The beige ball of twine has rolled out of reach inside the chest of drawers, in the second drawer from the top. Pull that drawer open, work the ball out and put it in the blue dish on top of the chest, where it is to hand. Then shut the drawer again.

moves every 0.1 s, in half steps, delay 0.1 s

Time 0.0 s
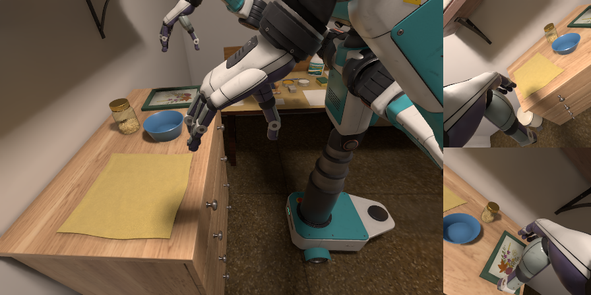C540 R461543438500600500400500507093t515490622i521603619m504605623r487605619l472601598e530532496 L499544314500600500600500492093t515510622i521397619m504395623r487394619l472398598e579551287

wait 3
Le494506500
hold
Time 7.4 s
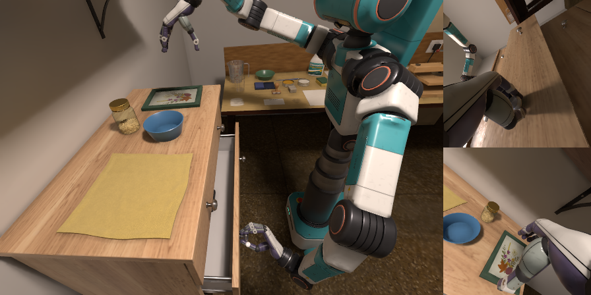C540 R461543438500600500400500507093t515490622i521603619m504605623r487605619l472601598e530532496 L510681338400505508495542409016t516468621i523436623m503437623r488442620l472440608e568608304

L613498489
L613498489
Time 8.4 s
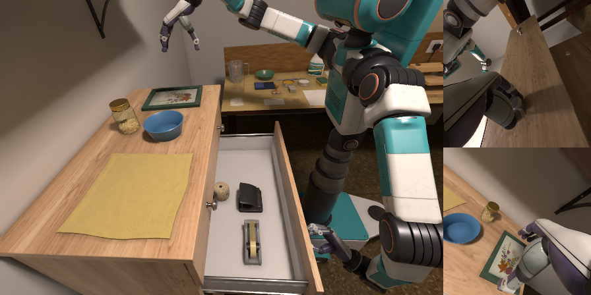C540 R461543438500600500400500507093t515490622i521603619m504605623r487605619l472601598e530532496 L561681334400505508494542409016t516467621i523436623m503437622r488442620l472440608e590609299

L532496494
R502498500
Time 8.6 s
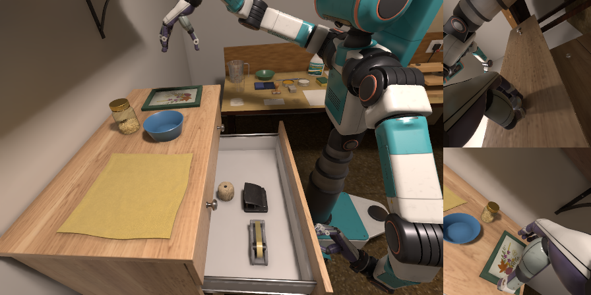C540 R461543438500600500400500507093t515490622i521603619m504605623r487605619l472601598e530532496 L564681334400505508495542409016t516467621i523436623m503437623r488442620l472440608e592609299

hold
L510496497
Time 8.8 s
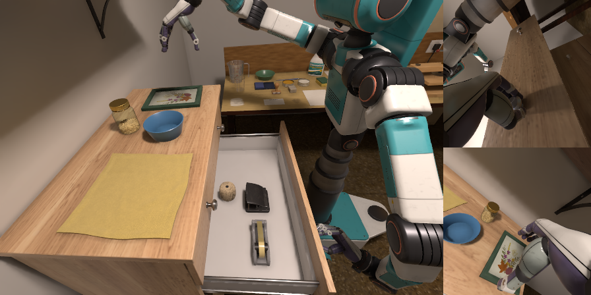C540 R461543438500600500400500507093t515490622i521603619m504605623r487605619l472601598e530532496 L564681334400505508494542409016t516467621i523436623m503437623r488442620l472440608e592609299

R506500500t500501500i500499501m500498500r500498500l500499501
R516508495502494502500t500504501m500499500
R531520488504488504500t500512502i500495502m500497501
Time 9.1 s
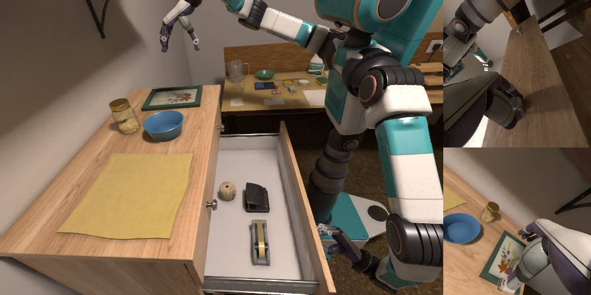C540 R461543437500600500400500507093t515491622i521603619m504604623r487604620l472601599e530533497 L564681334400505508494542409016t516467621i523436623m503437622r488442620l472440608e592609299

R549534479506482504500t500501500i500499500m500499500
R566544472506474504500t500507501i500496501m500497500
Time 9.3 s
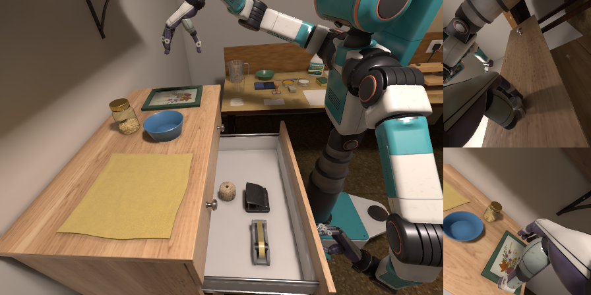C540 R465546436498600502400498501090t515497623i521601620m504603623r488603620l472600599e530535500 L564681334400505508494542409016t516467621i523436623m503437622r488442620l472440608e592609299

R574554467508468507500t500495499i500501500m500500499
R579560463507466509500t500496499e506528530
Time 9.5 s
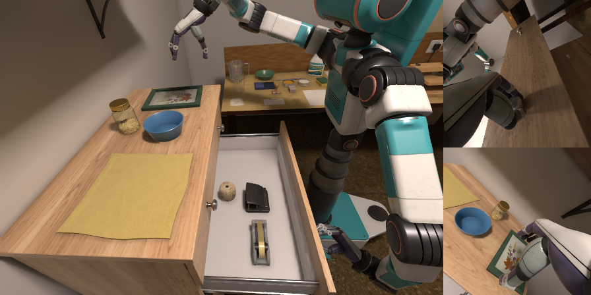C540 R472552432495600505401496490088t515497623i521599620m504602623r488603619l472600599e531539504 L564681334400505508494542409016t516467621i523436623m503437622r488442620l472440608e592609299

R581566461508466507500m500501500
R579568463510466507500
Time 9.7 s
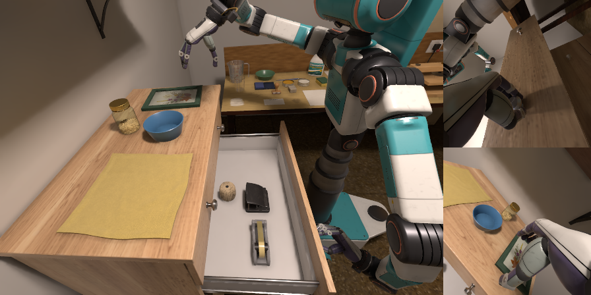C540 R479557429492599506402493480091t515495623i521600620m504602623r488603619l472600599e531540505 L564681334400505508494542409016t516467621i523436623m503437622r488442620l472440608e592609299

R575570463510466507500
R573572463508466507500
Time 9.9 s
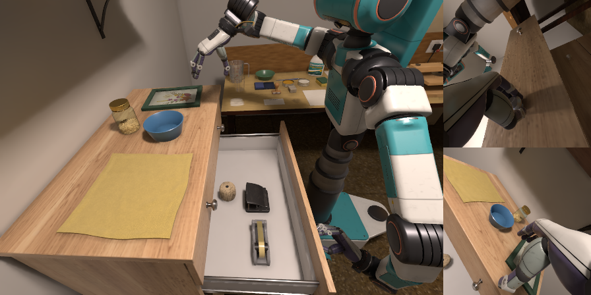C540 R487565425488599509406491468093t515493622i521601620m504603623r488603619l472600599e531544507 L564681334400505508494542409016t516467621i523436623m503437622r488442620l472440608e592609299

R569574462508466507500
R565578460510466507500e492530495
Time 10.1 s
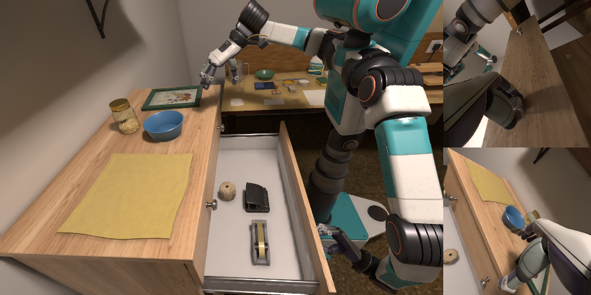C540 R496575420483598510413490452093t515493622i521601620m504603623r488603619l472600599e530550508 L564681334400505508495542409016t516467621i523436623m503437622r488442620l472440608e592609299

R555584461510466505500 L510498497
R546590463508466505500
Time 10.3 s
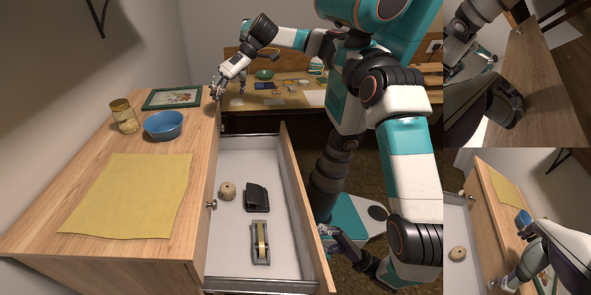C540 R503584415479597512420490441093t515493622i521601620m504603623r488603619l472600599e529553507 L565681334400505508495542409016t516467621i523436623m503437622r488442620l472440608e592610299

R534594466508466505500
R526596468508466507500
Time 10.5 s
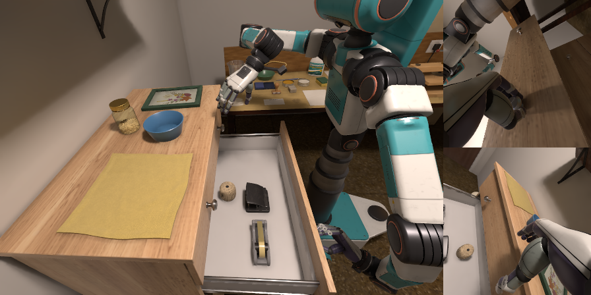C540 R506592412477597512426490433093t515493622i521601620m504603623r488603619l472600599e529557506 L565681334400505508494542409016t516467621i523436623m503437622r488442620l472440608e592610299

R516600469508468507500 L508496497
R508602470508470507500e499554490
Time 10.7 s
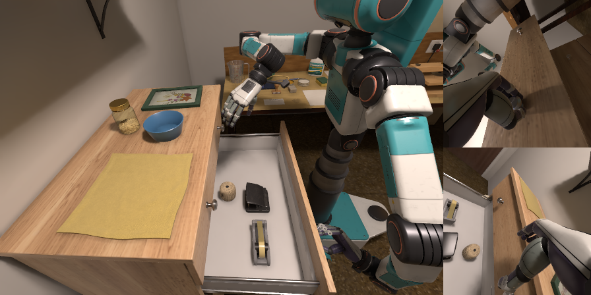C540 R509605408472595511438491422093t515493622i521601620m504603623r488603619l472600599e528567504 L565681334400505508494542409016t516467621i523436623m503437622r488442620l472440608e592609299

R500602472506470506500e501548488
R496602474506470506500
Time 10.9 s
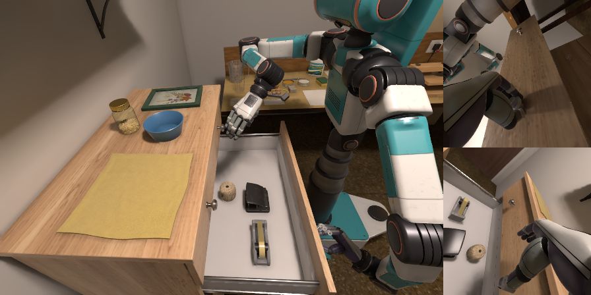C540 R510617405468594511448492415093t515493622i521601620m504603623r488603619l472600599e528572503 L565681334400505508494542409016t516467621i523436623m503437622r488442620l472440608e592609299

R490604475506472504500
R485602477506474504500
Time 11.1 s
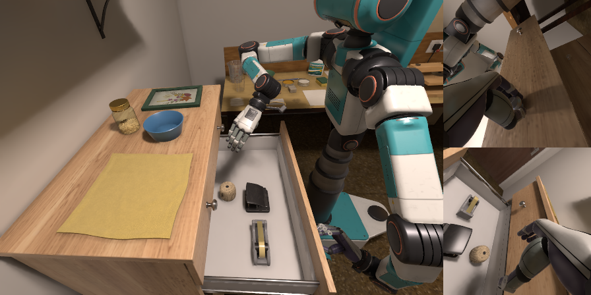C540 R509625402466593510455493411093t515493622i521601620m504603623r488603619l472600599e528575502 L565681334400505508494542409016t516467621i523436623m503437622r488442620l472440608e592609299

R483602479506474506500e505544484
R481602481506474506500e503538478
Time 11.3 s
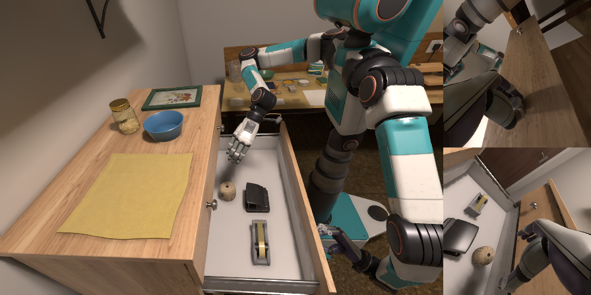C540 R507637400464593509465495407093t515493622i521601620m504603623r488603619l472600599e528581500 L565681334400505508494542409016t516467621i523436623m503437622r488442620l472440608e592609299

R479602483506476504500e504538476
R477600484506478504500e504538472
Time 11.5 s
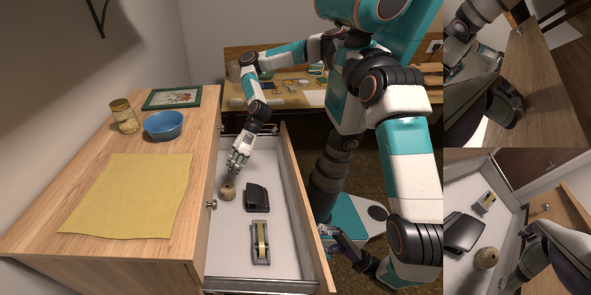C540 R505648398461592507474497403093t515493622i521601620m504603623r488603619l472600599e529585498 L565681334400505508494542409016t516467621i523436623m503437622r488442620l472440608e592609299

R477590488504480504500e504534474
R479578491502484504500e502528476
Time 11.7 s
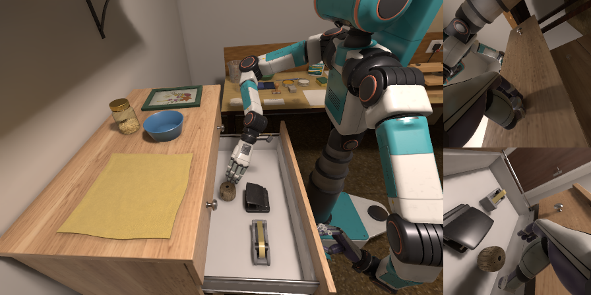C540 R502660396459591506483499401093t515493622i521601620m504603623r488603619l472600599e529589495 L565681334400505508494542409016t516467621i523436623m503437622r488442620l472440608e592609299

R484558497502490504500
R490536499502494502500
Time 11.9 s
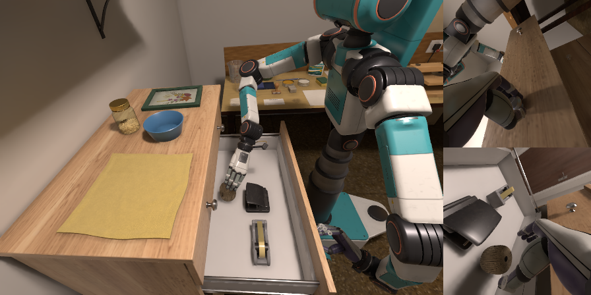C540 R499670395457590504490500400093t515493622i521601620m504603623r488603619l472600599e530594491 L565681334400505508494542409016t516467621i523436623m503437622r488442620l472440608e592609299

R494516500
hold
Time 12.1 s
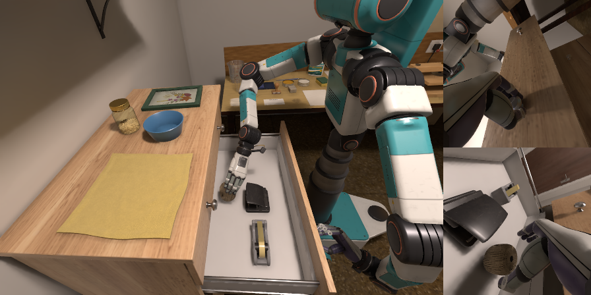C540 R498674395456590504492500400093t515493622i521601620m504603623r488603619l472600599e530594490 L565681334400505508494542409016t516467621i523436623m503437622r488442620l472440608e592609299

R500500500
hold
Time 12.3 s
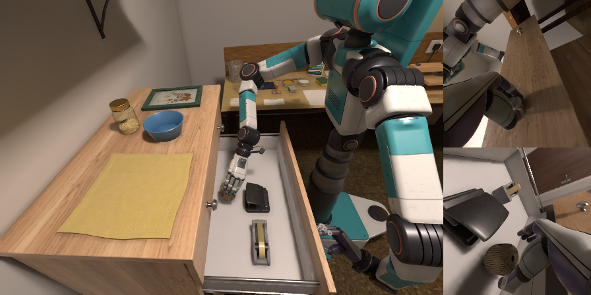C540 R498674395456590504492500400093t515493622i521601620m504603623r488603619l472600599e530594490 L565681334400505508494542409016t516467621i523436623m503437622r488442620l472440608e592609299

R500500500t500501500i500499501m500499500r500498500l500499501
R496512500t500504500i500496501m500495500r500495500l500497502
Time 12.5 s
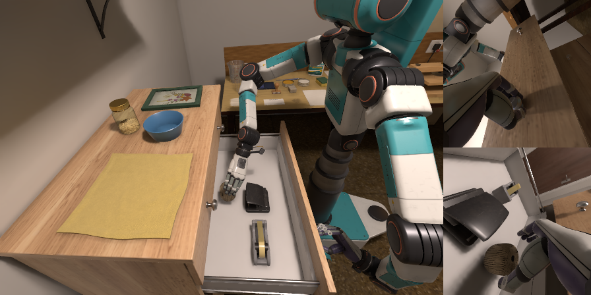C540 R498674394456590504492500400093t515493622i521601620m504603623r488603619l472600599e529594490 L565681334400505508494542409016t516467621i523436623m503437622r488442620l472440608e592609299

R490526501i500496501
R486538501t500504500i500496501m500495500r500496500l500497502
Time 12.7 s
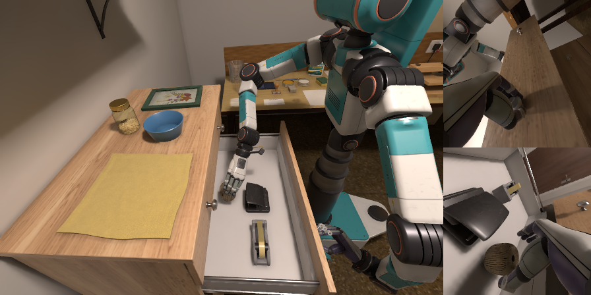C540 R497676394457590504492500400089t515495622i521599621m504600623r488600620l472598600e530596489 L565681334400505508494542409016t516467621i523436623m503437622r488442620l472440608e592609299

R482544501t500504500i500499500m500495500r500496500l500496502
R484540501t500504500m500495500r500495500
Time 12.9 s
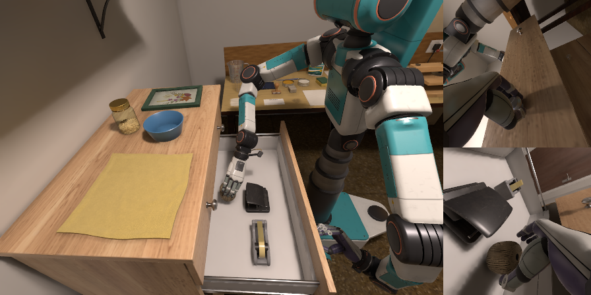C540 R495681395457590504492500400085t515497622i521597621m504597623r488598620l472597601e531599487 L565681334400505508494542409016t516467621i523436623m503437622r488442620l472440608e592609299

R488528501t500504500i500499501m500495500l501496502
R496514500t500504500i500495501m500495500r500496500l501496502
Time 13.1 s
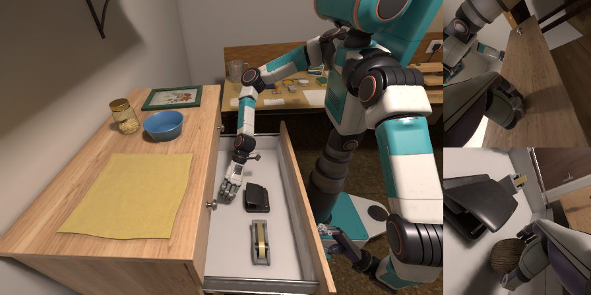C540 R493685395456590504492500400081t515499622i521597621m504594623r488595620l472594602e531600486 L565681334400505508494542409016t516467621i523436623m503437622r488442620l472440608e592609299

Rt500504500i500492502m500495500r500496500l500496502
Rt500504500i500499500m500495500r500496500l500496502
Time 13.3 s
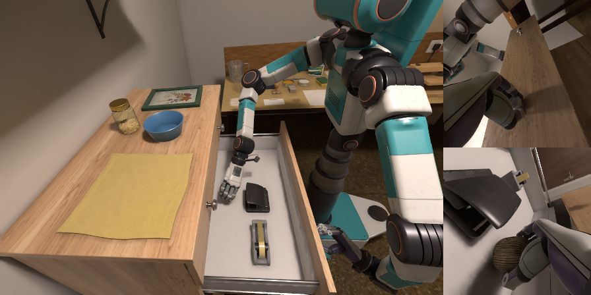C540 R493686395456590504492500400076t515502622i521594622m504591623r488593620l472592603e531601485 L565681334400505508494542409016t516467621i523436623m503437622r488442620l472440608e592609299

R500498500t500504500i500498501m500495500r500496500l500496501
Ri500496501m500495500r500496500l500496501
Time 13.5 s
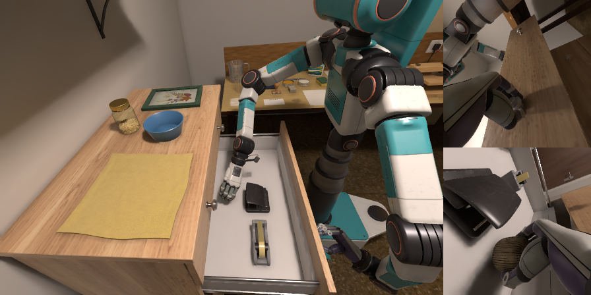C540 R493686395456590504492500400071t515504622i521592622m504588623r488590620l472589604e531601485 L565681334400505508494542409016t516467621i523436623m503437622r488442620l472440608e592609299

Rt500498500i500492501m500500499r500496500l500497501
R502498500m500501500r500495500l500501500
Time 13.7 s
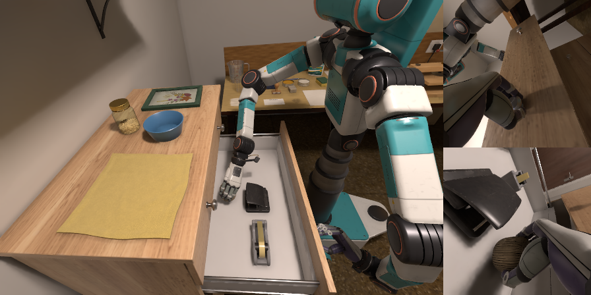C540 R493686394456590504492500400069t515504622i521589623m504587623r488588620l472587605e531601485 L565681334400505508495542409016t516467621i523436623m503437622r488442620l472440608e592609299

R502498502t500501500i500499500m500499500r500495500l500501500
Rt501515499i500497500m500496500r500497500l500498501
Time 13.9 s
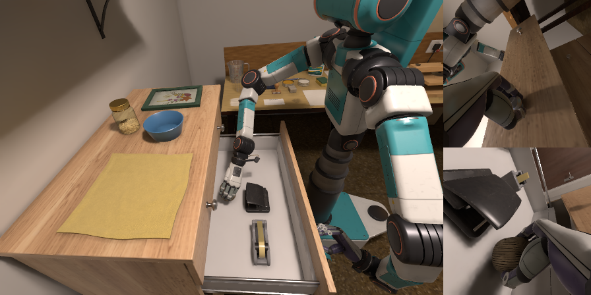C540 R493686394456590504492500400070t515502622i521586623m504588623r488585620l472587605e531601485 L565681334400505508494542409016t516467621i523436623m503437622r488442620l472440608e592609299

Rt501527498i499491501m500493500
Rt502533495i499484501m500490499
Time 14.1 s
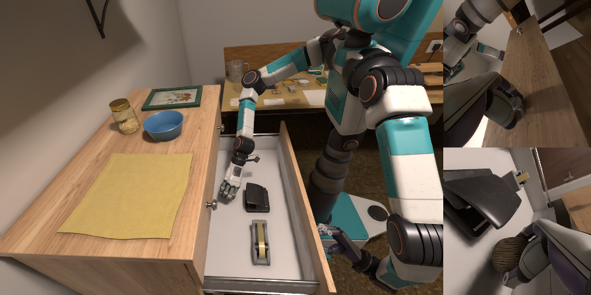C540 R493686395456590504492500400067t515505622i521588623m504587623r488583620l472586605e531601486 L565681334400505508494542409016t516467621i523436623m503437622r488442620l472440608e592609299

Ri499482501m500489499r500495500
R500498498t502531494i499480500m500487498l500498501
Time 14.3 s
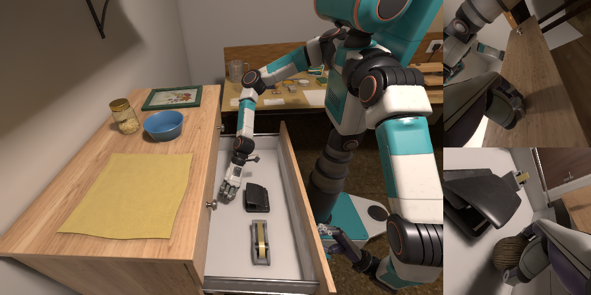C540 R493686395456590504492500400065t515507622i521587623m504588623r488583620l472584606e531601486 L565681334400505508494542409016t516467621i523436623m503437622r488442620l472440608e592609299

Ri499482500
R504490500t501532494
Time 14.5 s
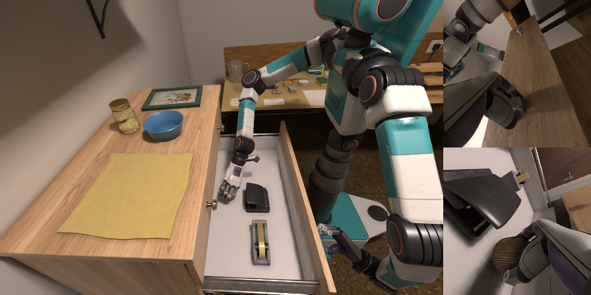C540 R493686395456590504492500400065t515507622i521587623m503587623r487582620l472584606e531601485 L565681334400505508494542409016t516467621i523436623m503437622r488442620l472440608e592609299

R510474501
R514452499
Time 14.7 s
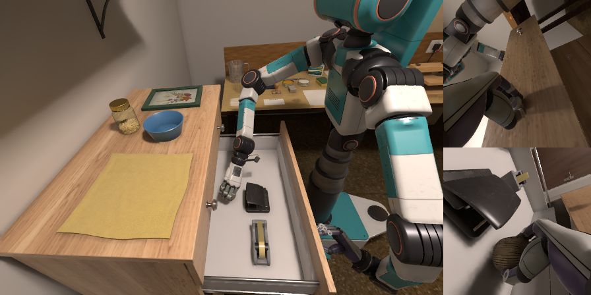C540 R493685395456590504492500400065t516507623i521587623m503587623r487582620l472582606e531600487 L565681334400505508494542409016t516467621i523436623m503437622r488442620l472440608e592609299

R520432497e487460519
R526416498e485450521
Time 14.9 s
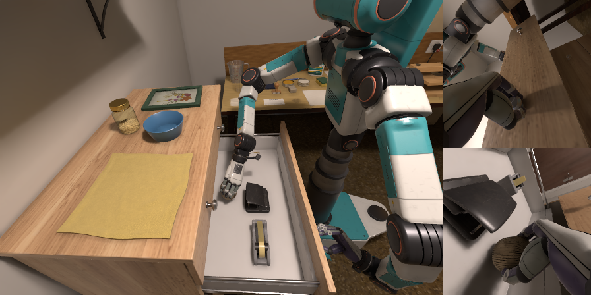C540 R495679395456590504492500400065t516507623i521587623m503587623r487582620l472582606e530596489 L565681334400505508494542409016t516467621i523436623m503437622r488442620l472440608e592609299

R532404496e484444523
R528400498t499531494i500481500m501488499e485440519
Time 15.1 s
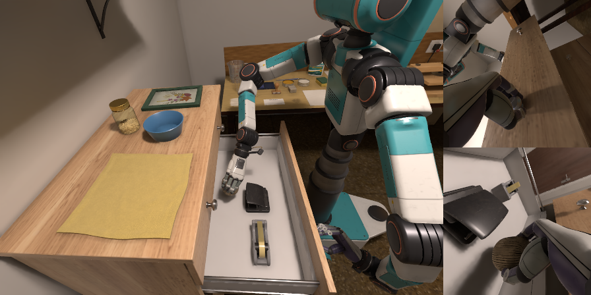C540 R497672394456590504492500400065t516507623i521587623m503587623r487582620l472582606e529593490 L565681334400505508494542409016t516467621i523436623m503437622r488442620l472440608e592609299

R524398498e485436515
R520396495e485434511
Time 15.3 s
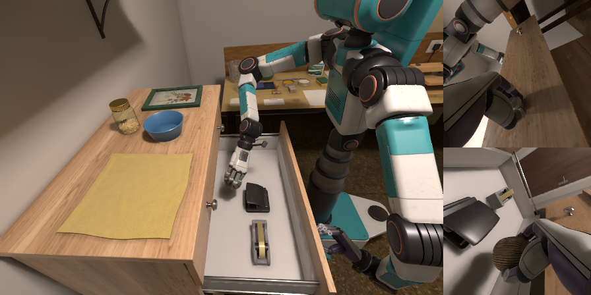C540 R501658394456590504492500400065t516507623i521587623m503587623r487582620l472582606e527583493 L565681334400505508494542409016t516467621i523436623m503437622r488442620l472440608e592609299

R520396495e487432509
R518396497e490428507
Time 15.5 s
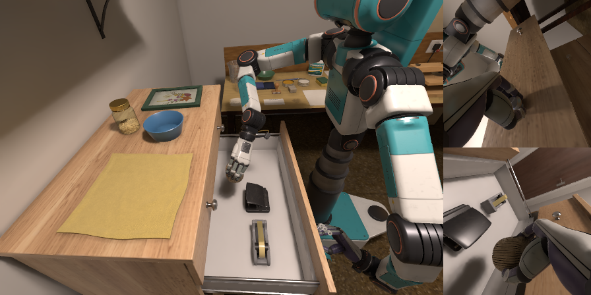C540 R503647394456590504492500400065t515507623i521587623m504587623r487582620l472582606e525576494 L565681334400505508494542409016t516467621i523436623m503437622r488442620l472440608e592609299

R516394499e493426508
R514394497e496424506
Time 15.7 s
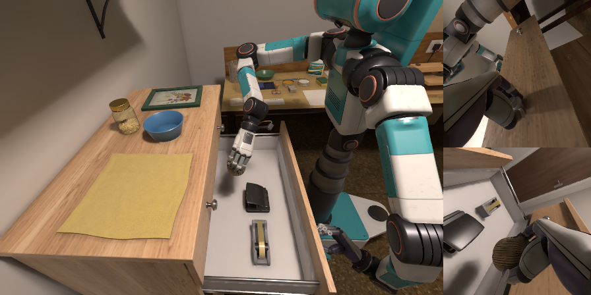C540 R504639393456590504492500400065t515507623i521587623m504587623r487582620l472582606e525572495 L565681334400505508494542409016t516467621i523436623m503437622r488442620l472440608e592609299

R510396497e500422506
R504396498e504422504
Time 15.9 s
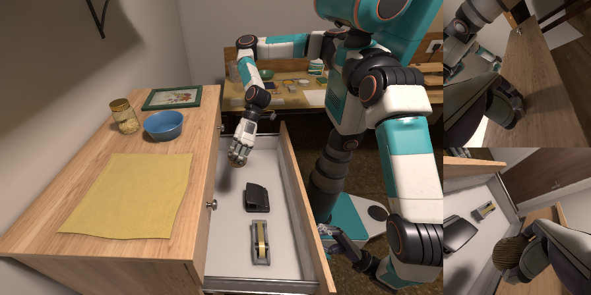C540 R506627393456590504492500400065t515507623i521587623m504587623r487582620l472582606e524563495 L565681334400505508494542409016t516467621i523436623m503437622r488442620l472440608e592610299

R498394498e508422505
R494396498e512424507
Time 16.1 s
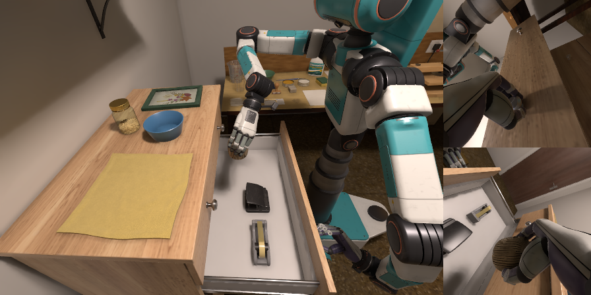C540 R506613393456590504492500400065t515507623i521587623m504587623r487582620l472582606e525551496 L565681334400505508494542409016t516467621i523436623m503437622r488442620l472440608e592609299

R484396499e514428505 Le504496500
R474400500e516436503
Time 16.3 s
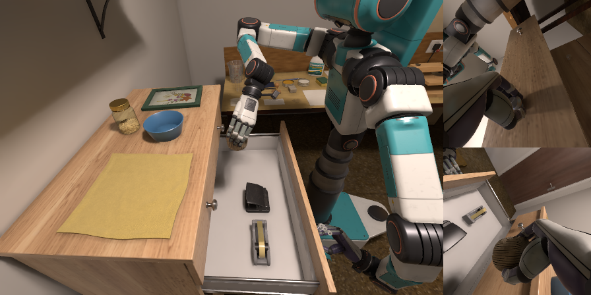C540 R505601393456590504492500400065t515507623i521587623m504587623r487582620l472582606e527543496 L565681334400505508494542409016t516467621i523436623m503437622r488442620l472440608e592609299

R460404499
R446412500498500500500
